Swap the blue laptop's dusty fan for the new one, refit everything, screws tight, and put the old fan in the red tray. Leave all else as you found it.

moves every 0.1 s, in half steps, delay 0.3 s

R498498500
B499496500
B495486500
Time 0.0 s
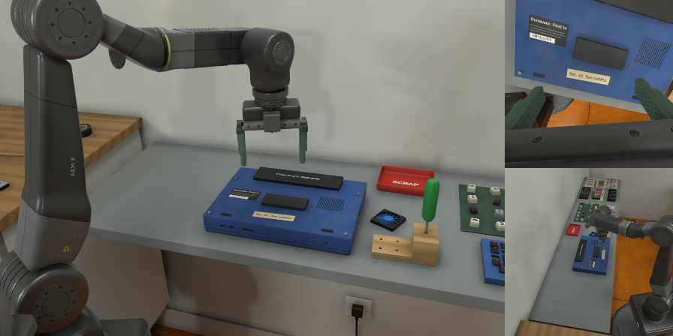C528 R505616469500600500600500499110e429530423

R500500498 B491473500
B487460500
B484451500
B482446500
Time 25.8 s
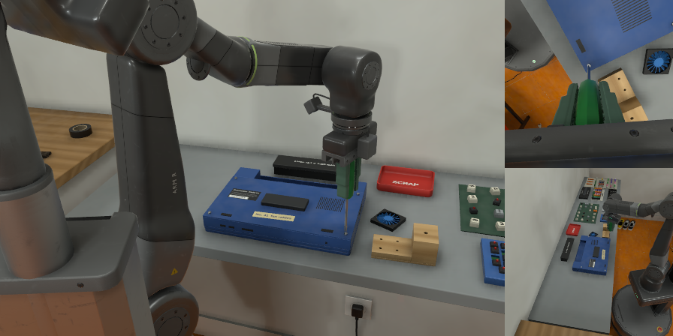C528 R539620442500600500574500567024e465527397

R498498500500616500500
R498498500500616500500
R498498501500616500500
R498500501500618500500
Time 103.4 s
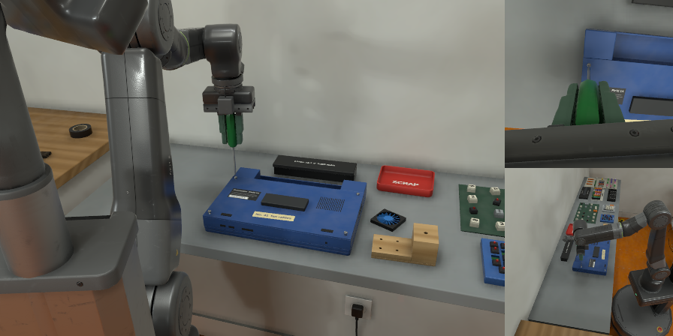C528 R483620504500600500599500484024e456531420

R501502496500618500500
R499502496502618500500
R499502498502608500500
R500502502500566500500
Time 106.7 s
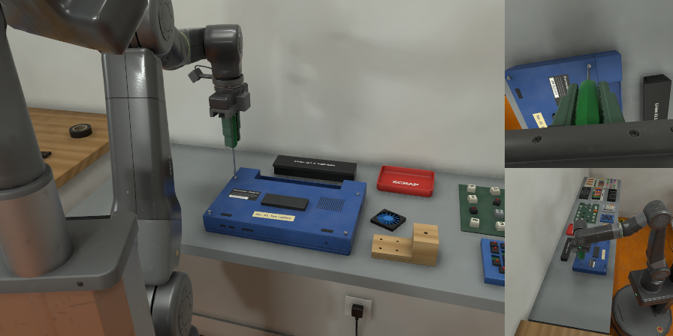C528 R483620504500600500549500587024e456531420

R498498500500616500500
R498500500500616500500
R499500498500616500500
R500498498500616500500
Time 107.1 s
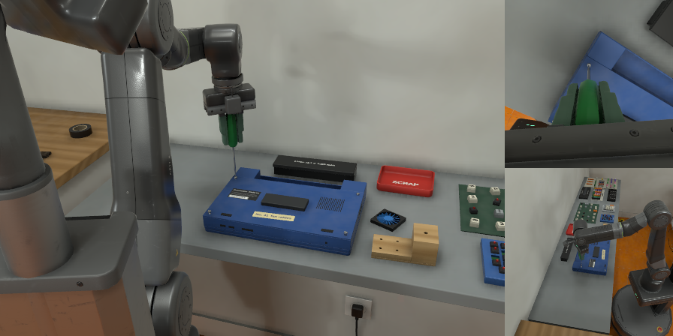C528 R483620504500600500599500517024e456531420

R500498498500616500500
R499500498500618500500
R499502496502618500500
R499502496502616500500
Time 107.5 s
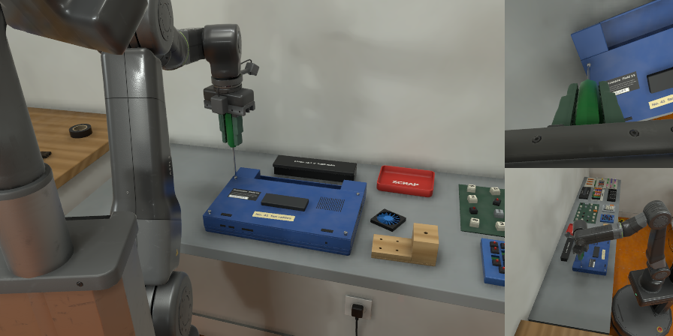C528 R482620504500600500575500434024e456531420

R499502498500608500500
R500502502500568500500
R503504507
hold
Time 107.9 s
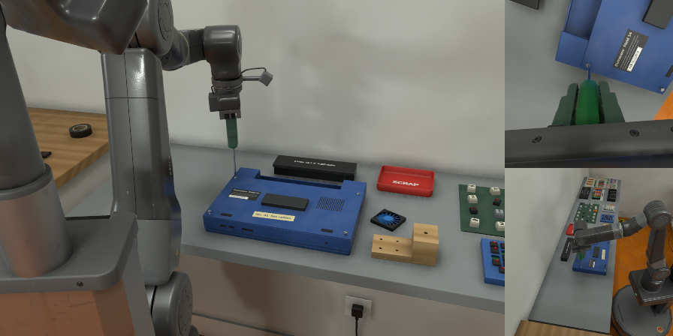C528 R482620504500600500506500400024e456531420

hold
hold
R499500498502454499500
R499500496502406500500
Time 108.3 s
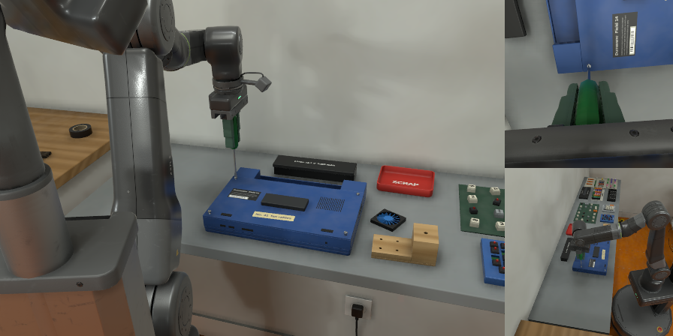C528 R483621504500600499466499406024e457532422

R499498496502392500500
R499498498500392500500
R499498498500390500500
R499498498500390500500
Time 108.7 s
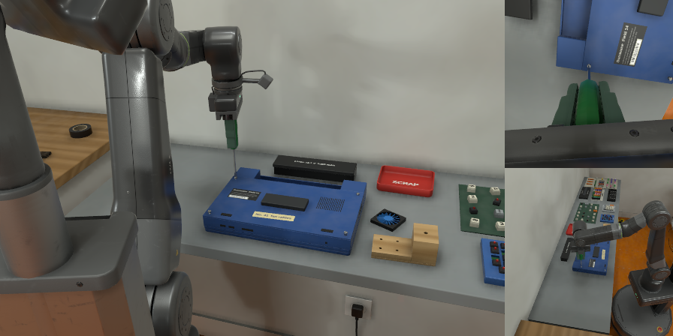C528 R483621504500600500501500400024e457531421

R499498498500392500500
R499498498500390500500
R499498498500390500500
R499498498500390502500
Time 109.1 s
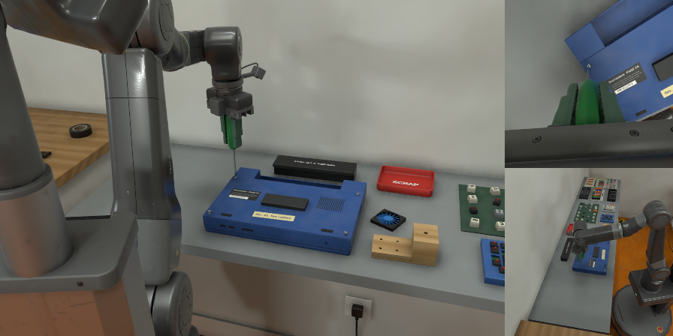C528 R483621504500600500575500434024e456531420

R499498498500390502500
R499498498500390502500
R499498498500390500500
R499498498500392500500
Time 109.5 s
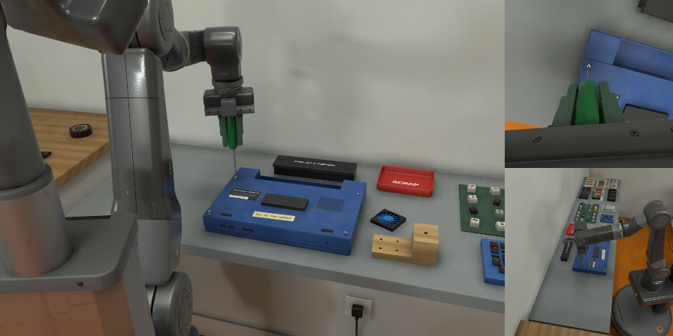C528 R483621504500600500599500512024e456531420

R499498498500392502500
R499496498500402502500
R499494498500462502500
R499492498500532500500
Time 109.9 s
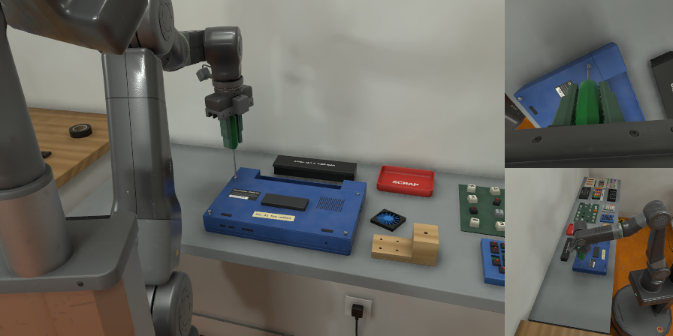C528 R483621504500600500558499582024e456531420

R499492498500580500500
R499494498500606500500
R500496498500614500500
R500498498500616500500
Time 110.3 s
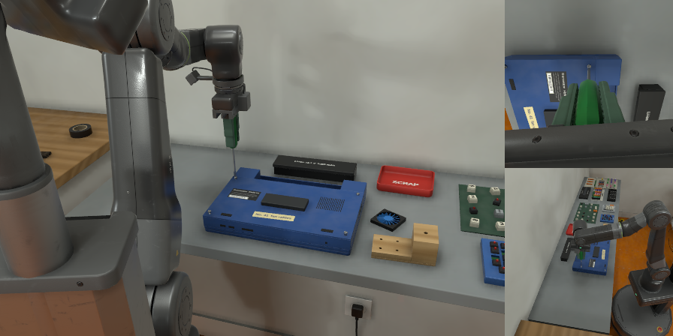C528 R483620504500600500532500595024e457531420

R499500498500616500500
R499500498500616500500
R499498498500616500500
R498498500500616500500
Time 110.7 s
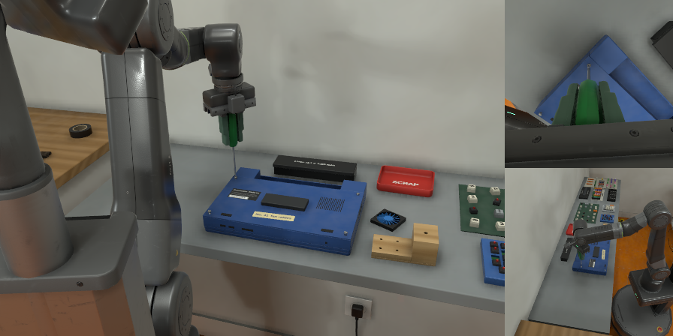C528 R483619504500600500592500538024e456531420

R500498500500616500500
R500498498500616500500
R501500496500618500500
R499502496500618500500
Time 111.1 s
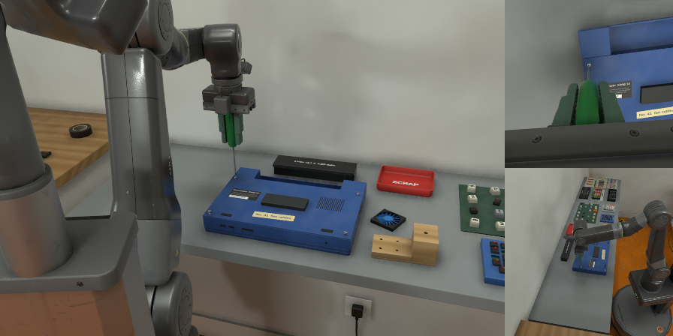C528 R482620504500600500588500452024e456531420

R499502498502616500500
R499502498502608500500
R500504500500566500500
R501504504500522500500
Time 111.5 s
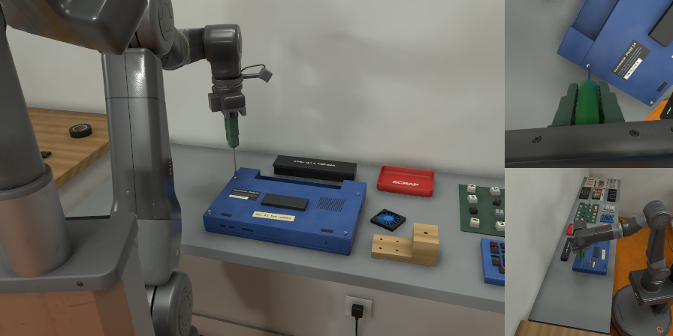C528 R483620504500600500517499401024e456531420

R503504507
R501504502
hold
R500500500502500499500
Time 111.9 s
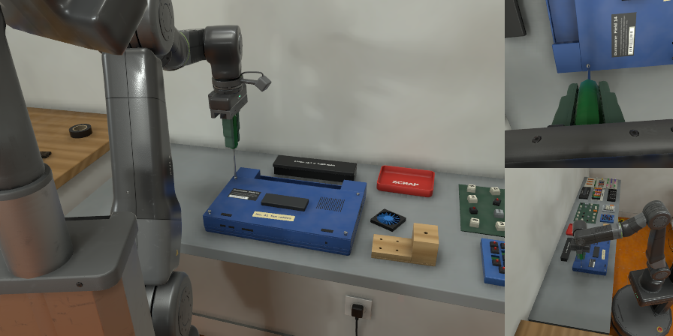C528 R483620504500600500466500406024e457531421

hold
hold
R499500498502452499500
R499500496502406500500
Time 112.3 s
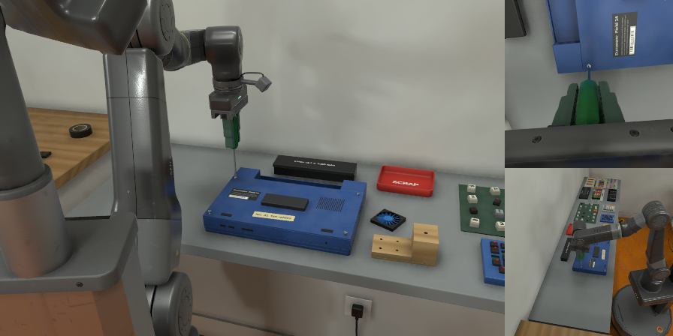C528 R483621504500600499466499406024e457532422

R499498496502392500500
R499498498500390500500
R499500498500390500500
R499500498500392500500
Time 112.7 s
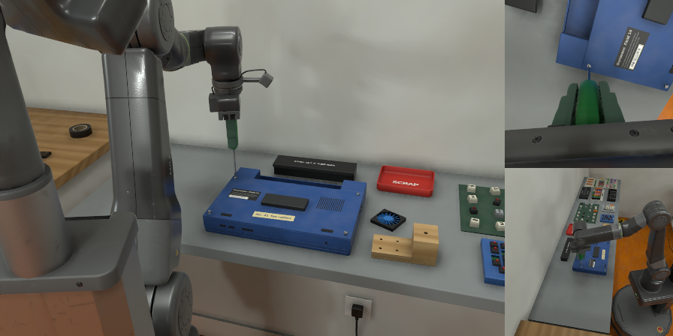C528 R483621504500600500511500401024e457531421

R499498498500392500500
R499498498500390500500
R499498498500390500500
R499498498500390500500
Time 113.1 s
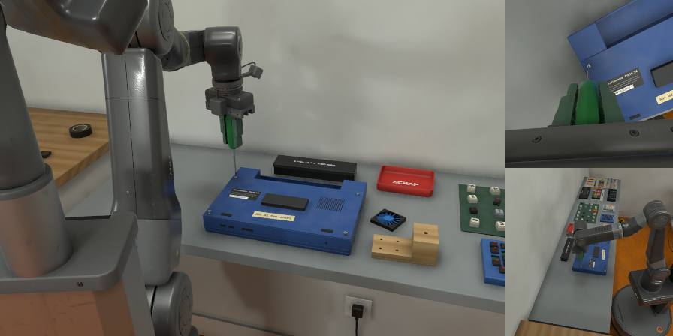C528 R483621504500600500581500442024e456531420

R499498498500390502500
R499498498500390502500
R499498498500390502500
R499498498500390500500
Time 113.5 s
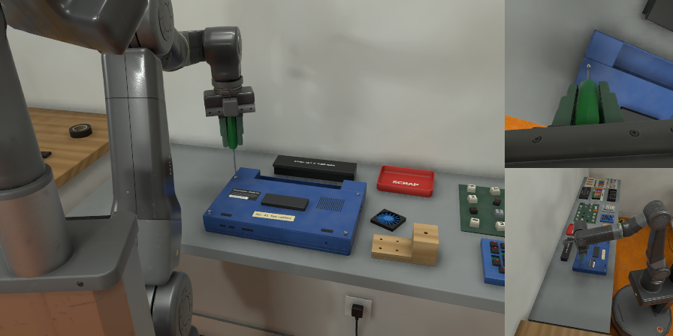C528 R483621504501600500598499522024e456531420

R499498498500392502500
R499496498500404502500
R499494498500462502500
R499490498500530500500
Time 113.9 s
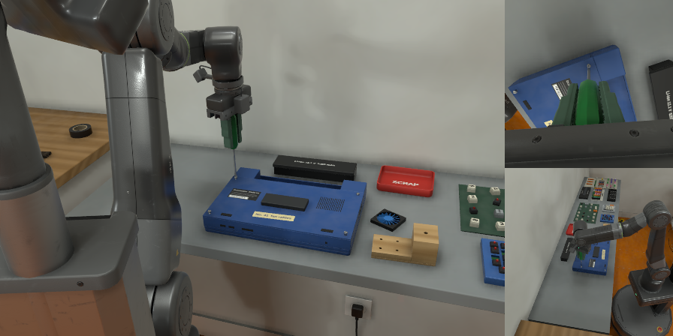C528 R483621504500600500548499588024e456531420

R499492498498580500500
R499496498500606500500
R499498498500614500500
R499498498500616500500
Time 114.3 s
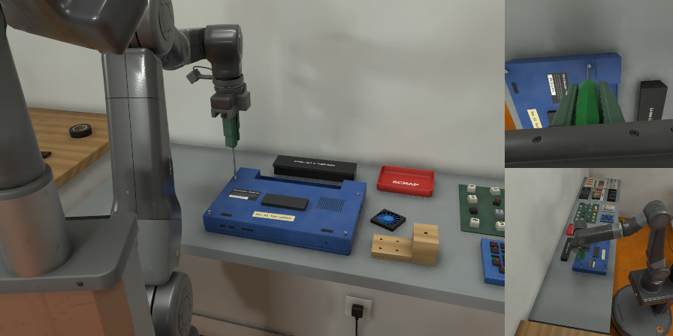C528 R483620504500600500540500592024e457531420

R500498498500616500500
R500498498500616500500
R499498498500618500500
R498498500500618500500
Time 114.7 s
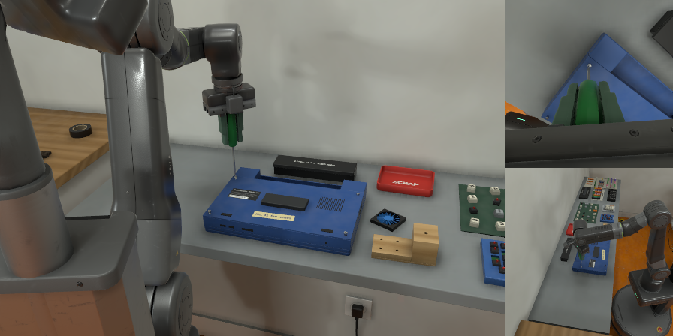C528 R482619504500600500596500528024e456531420

R500498500500616500500
R500500498500616500500
R499500496500616500500
R499500496500616500500
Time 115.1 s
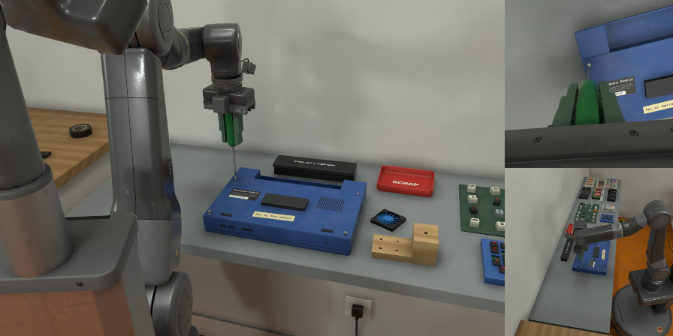C528 R482619504500600500582500442024e456531420

R499502498500616500500
R499504498500608500500
R500504502500568500500
R503504505
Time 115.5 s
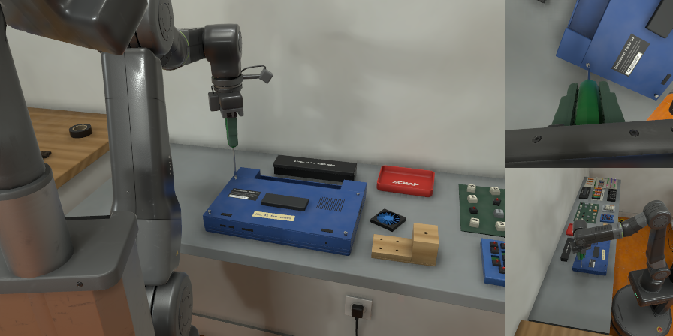C528 R482620504500600500507500400024e456531420

R503504505
R501504502502500499500
R500500500
hold
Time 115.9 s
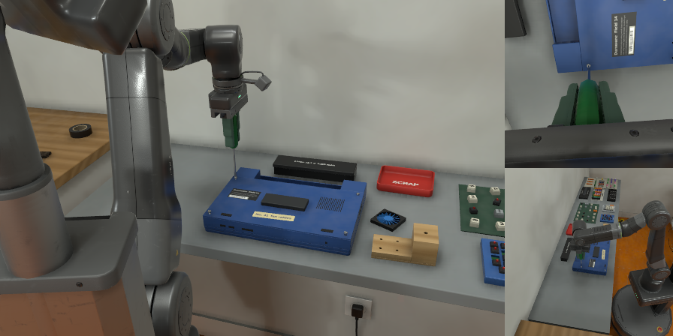C528 R483621504500600499466499406024e457531421

R500500500502492499500
R500500498502452500500
R499500496502408500500
R499498496502390500500
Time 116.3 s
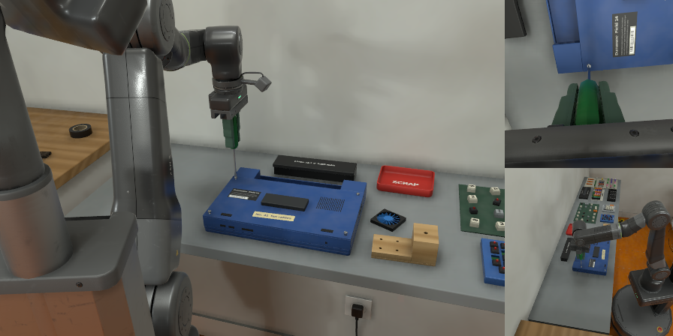C528 R483621504500600499466499406024e457532421

R499498498500388498500
R499498498500390500500
R499498498500390500500
R499498498500388500500
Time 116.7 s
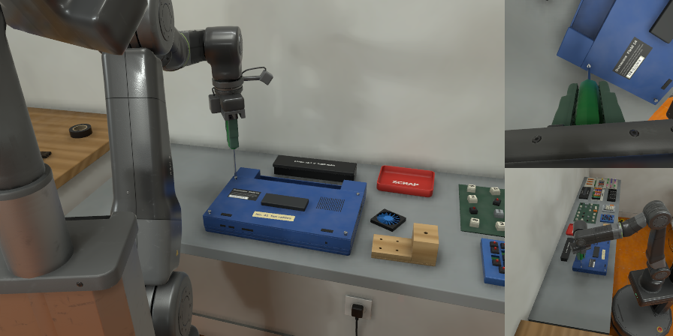C528 R483621504500600500533500406024e457531420

R499498498500388500500
R499498498500388500500
R499498498500388500500
R499498498500388502500
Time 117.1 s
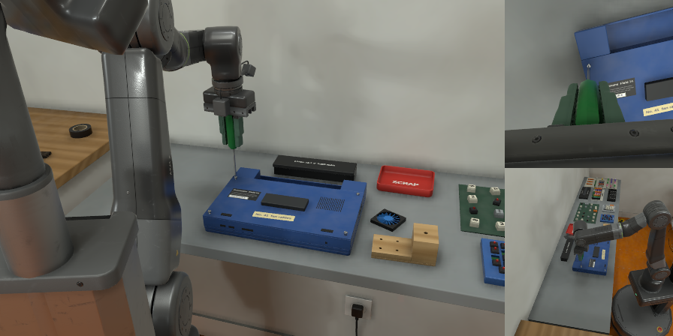C528 R483621504500600500593500463024e456531420

R499498498500388502500
R499498498500388502500
R499498498500388500500
R499498498500388500500
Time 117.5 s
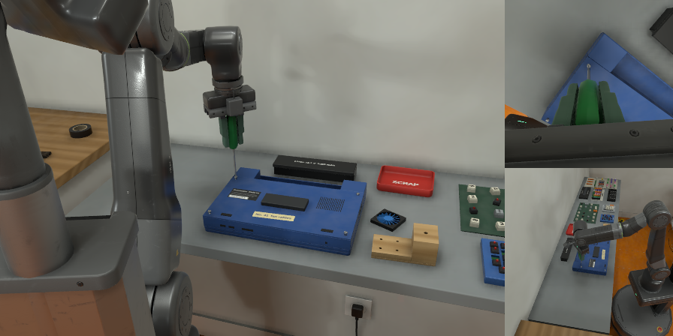C528 R483621504500600500589500546024e456531420

R499498498500388502500
R499498498500388502500
R500498498500388500500
R500498498500388500500
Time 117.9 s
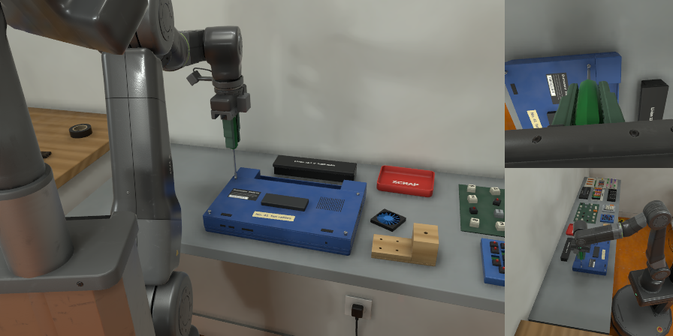C528 R483621504500600500523499597024e456531420

R500498500500398500500
R500498498500442500500
R499498498500488500500
hold
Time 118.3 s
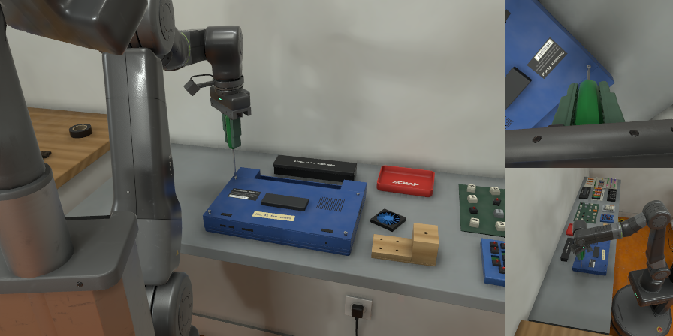C528 R483621504499600500450500587024e457531421

hold
hold
R500486498500510500500
R505474495500522500500
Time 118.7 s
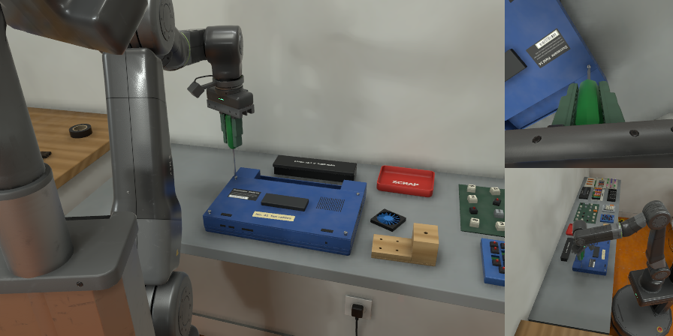C528 R483621504500600500431500572024e457531421

R521472489500546498500
R541478483500572498500
R552488479500592500500
R559496477500602500500
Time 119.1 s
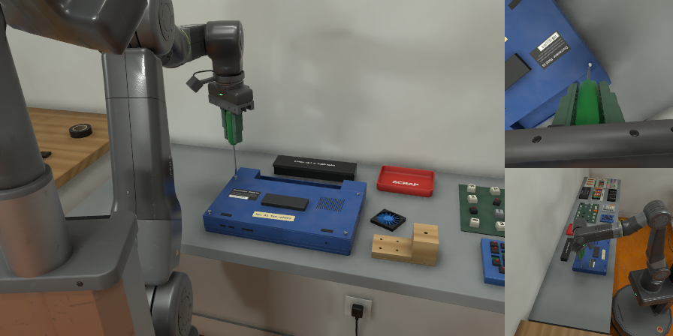C528 R484617503500600500441500581024e457531420

R561500475500606500500
R559500475500606500500
R559500475500606498500
R559500475500608498500
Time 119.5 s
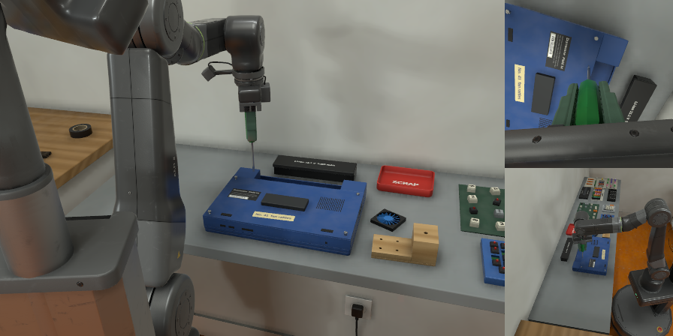C528 R496615499499600500509500600024e460531418

R559500475500608500500
R559498475500606500500
R559498477498606500500
R559498477498606500500
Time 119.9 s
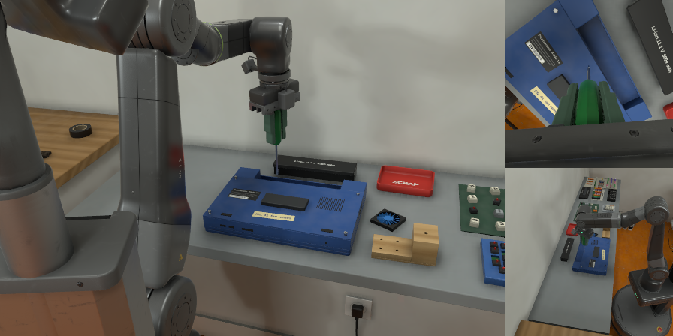C528 R510616494500600501579500561024e464531417

R559500475500606500500
R559500475500608498500
R559498477500608498500
R559498477500606500500
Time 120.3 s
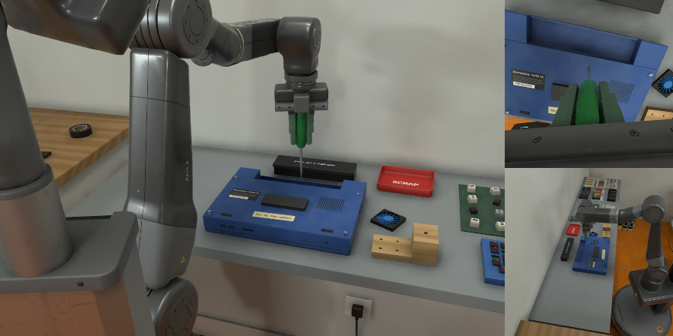C528 R523616489500600500599500484024e468532418

R559500475500606500500
R559500475500606500500
R557498476500604498500
R553498477500598498500
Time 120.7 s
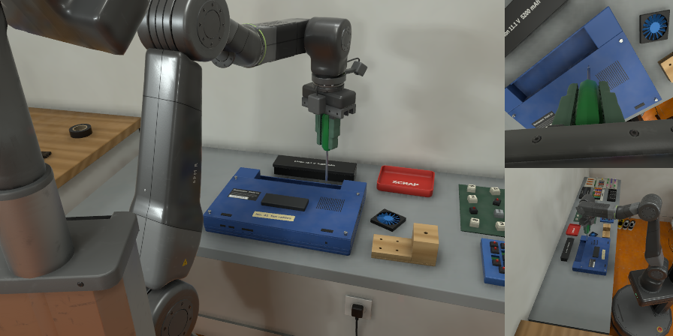C528 R537616485500600500555500417024e474533420

R541498483500576500500
R527498488500552500500
R512498493500526500500
hold
